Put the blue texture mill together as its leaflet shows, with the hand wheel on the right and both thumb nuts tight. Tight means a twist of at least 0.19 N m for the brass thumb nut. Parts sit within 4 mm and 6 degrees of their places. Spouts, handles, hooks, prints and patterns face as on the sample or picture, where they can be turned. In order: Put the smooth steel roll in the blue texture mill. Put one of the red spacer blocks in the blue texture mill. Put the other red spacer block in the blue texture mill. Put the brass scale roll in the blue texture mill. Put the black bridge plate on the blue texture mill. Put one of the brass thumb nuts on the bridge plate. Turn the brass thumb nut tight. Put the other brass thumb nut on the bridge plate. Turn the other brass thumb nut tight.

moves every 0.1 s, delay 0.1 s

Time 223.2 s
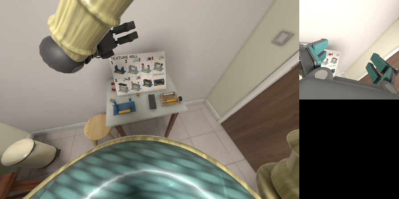C551 R472538360548507588584468456112e543466291

hold
R500498500
R500494500e500494500
R500489500e500488500
R500484499e500483501
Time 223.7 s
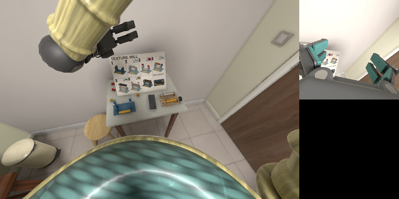C551 R472538360548507587584468456112e543466291

R500480499e500480500
R500475500e501478498
R500474500e502478498
R500477500e501479499
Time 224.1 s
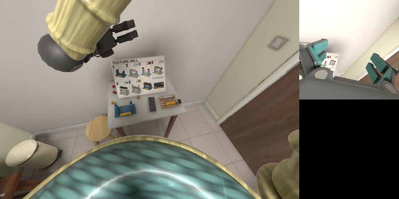C551 R472536360548507587584468456112e543466290

R500480500e500480500
R500480500e500480500
R500480500e500480500
R500480500e500480500
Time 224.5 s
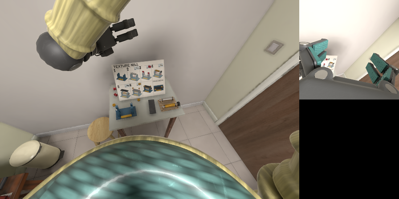C551 R472536360548507587584468456112e543466290

R500481500e499480500
R500480500e500480500
R500480500e500480501
R500480500e500480501
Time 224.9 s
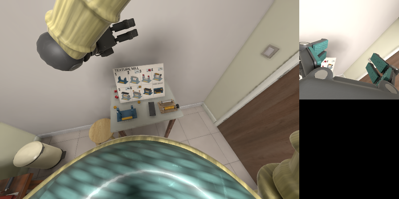C551 R472536360548507587584468456112e543466290

R500480500e499479500
R499480499e499479500
R499479499e500479500
R500479500e500479500
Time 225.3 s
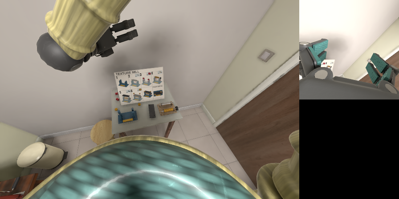C551 R472537359548507588584468456112e543466291

R501479500e500479500
R500479500e500479500
R500480500e500480500
R500483500e499481502
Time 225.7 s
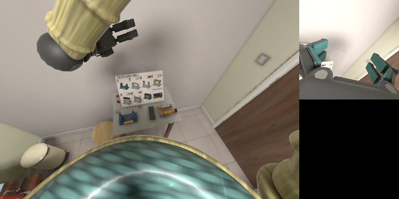C551 R472537360548507587584468456112e543466290

R500488500e498484503
R500494500
hold
hold
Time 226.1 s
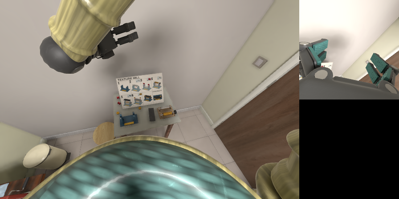C551 R472538360548507587584468456112e543466291

hold
hold
hold
B500500504
B500500516
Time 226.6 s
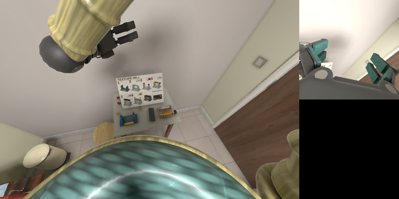C551 R472538360548507587584468456112e543466291

B500500531
R497500500 B500500545
B500500556
B500500565
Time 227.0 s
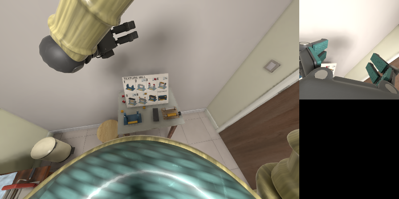C551 R472538360548507588584468457112e541466292

R499500499 B500500570
B500500572
B500500570
B500500564
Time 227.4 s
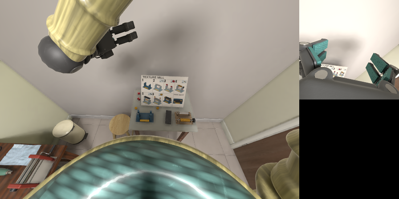C551 R471538359548507587584468456112e540466292

B500500555
R501499500 B500500543
B500500529
R502499500 B500500513
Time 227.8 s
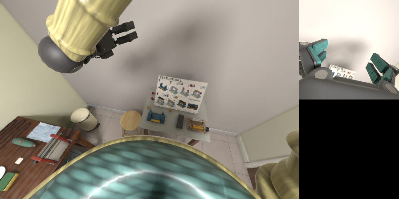C551 R471538360548507587584468456112e542466291

R503500500
hold
hold
hold
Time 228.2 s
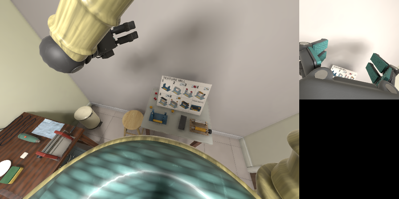C551 R472538360548507587584468456112e543466291

hold
R505504498498500500460
R512510497496499499460
R522519494492498498460
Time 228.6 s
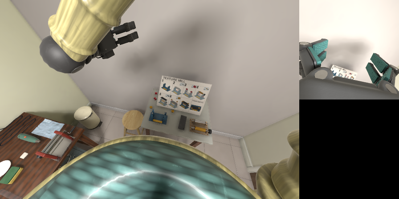C551 R474539359548509587584467457107e546466292

R530527492489498498460
R536532491487498498467
R539535490485497497500
R539536491484496497500
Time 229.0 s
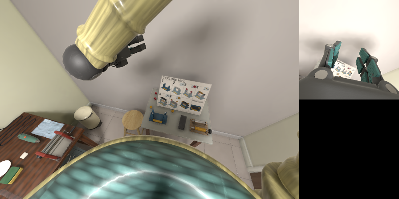C551 R487551356545521587584457467039e560469295

R539536493485496497500
R538538496485496496500
R537538498484496496500
R537539501484496496500
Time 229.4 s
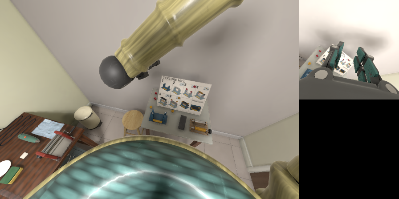C551 R504568353541538583583447483040e579474299

R537539503484496496500
R536539504484496495500
R535539506485495495500
R534539507485494496500
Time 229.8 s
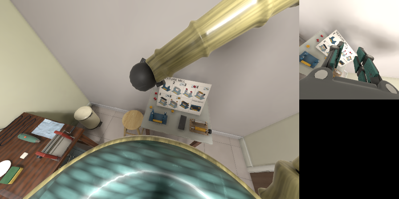C551 R520585355539554575579439502040e595483302

R534539507486494496500
R535539506486494496500
R536539505487493496500
R535538504488493497500e538526498
